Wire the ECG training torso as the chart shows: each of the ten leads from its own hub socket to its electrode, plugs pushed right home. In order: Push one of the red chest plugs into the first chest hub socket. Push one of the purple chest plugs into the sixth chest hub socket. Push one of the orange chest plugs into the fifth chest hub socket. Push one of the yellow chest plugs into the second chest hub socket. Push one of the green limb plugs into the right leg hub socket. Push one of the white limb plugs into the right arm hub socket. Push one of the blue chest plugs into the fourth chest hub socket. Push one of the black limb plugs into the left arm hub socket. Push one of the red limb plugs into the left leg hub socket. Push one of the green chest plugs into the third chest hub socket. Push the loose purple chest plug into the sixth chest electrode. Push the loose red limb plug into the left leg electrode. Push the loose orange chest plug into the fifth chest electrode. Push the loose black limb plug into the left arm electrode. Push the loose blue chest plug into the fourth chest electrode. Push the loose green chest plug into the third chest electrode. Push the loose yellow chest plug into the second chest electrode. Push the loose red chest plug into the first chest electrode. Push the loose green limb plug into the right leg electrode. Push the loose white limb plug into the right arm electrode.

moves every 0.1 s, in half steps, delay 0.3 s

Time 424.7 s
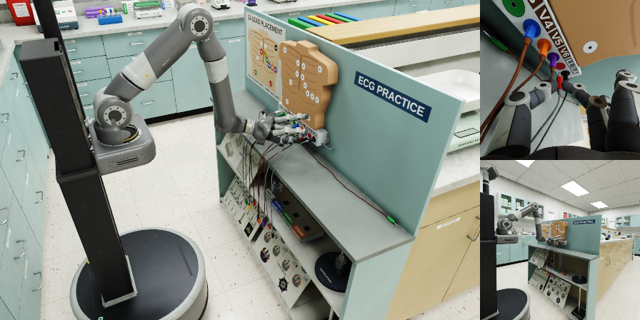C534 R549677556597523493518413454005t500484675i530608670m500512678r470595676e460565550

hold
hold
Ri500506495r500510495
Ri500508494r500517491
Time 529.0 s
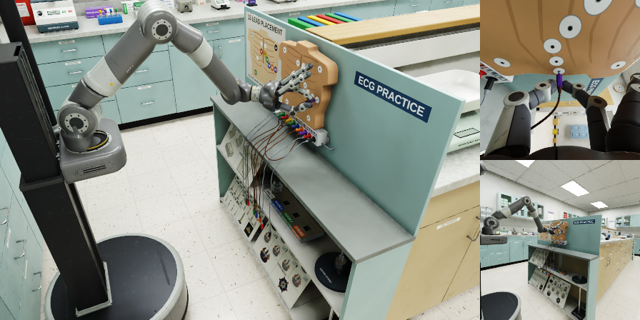C534 R555636552598506479503402482004t500484675i530624657m500511677r470626656e435559525

R509500504
R512500505
R513500507
R514498509
R518498509
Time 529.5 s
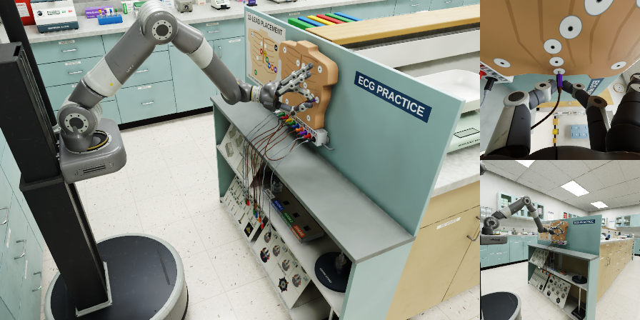C534 R556636552598506479503402482004t500484675i530624657m500511677r470626656e436560526

R519500510e512510496
hold
hold
hold
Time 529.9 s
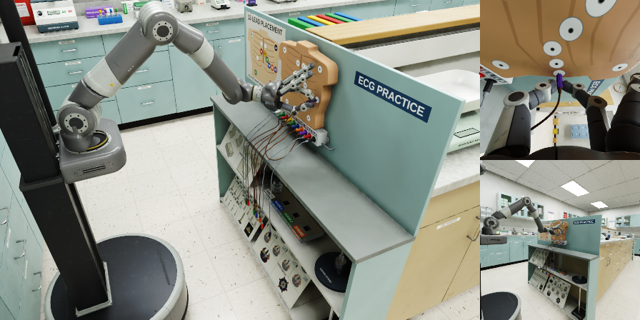C534 R557636553597507479503402482004t500484674i530624657m500511677r470626656e437561525

R508498507
R503498505
R501498502
R504498503
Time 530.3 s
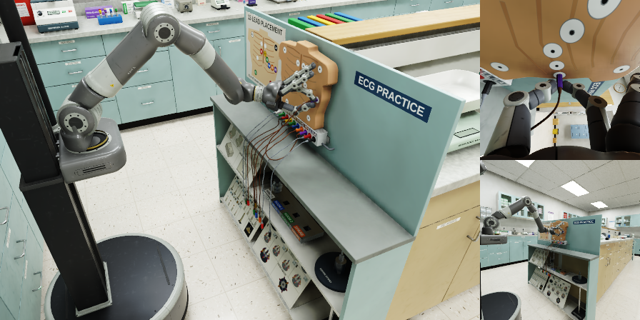C534 R558636553597506479503402482004t500484674i530624657m500512677r470626656e437561525

R507498505
R511498508
R515498510
R517498511
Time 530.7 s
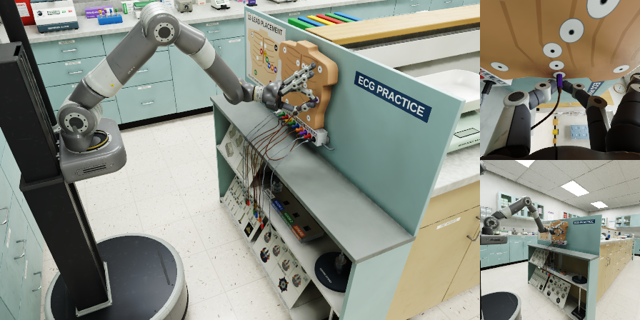C534 R558636553598507479503402482004t500484674i530624657m500511677r470626656e437561525

R520498512
R520498512
hold
hold
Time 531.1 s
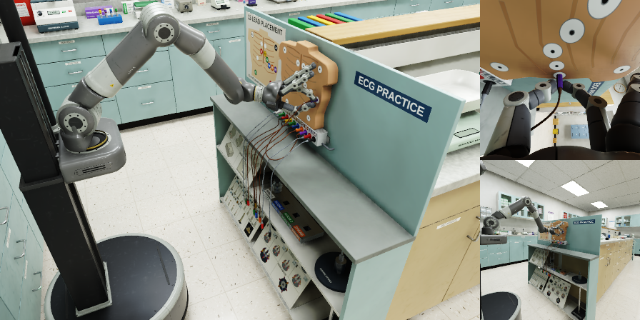C534 R558636553597507478503402482004t500484674i530624657m500512677r470626656e438561525

R517498511t500513495i500501499m500477490
R515498510t500499500i500499500m500499500
R514498509t500498500i500500501m500501500
R506498508t500497500m500502500
R480496506t500497500i500501500m500502499
R458496506t500494500m500506499
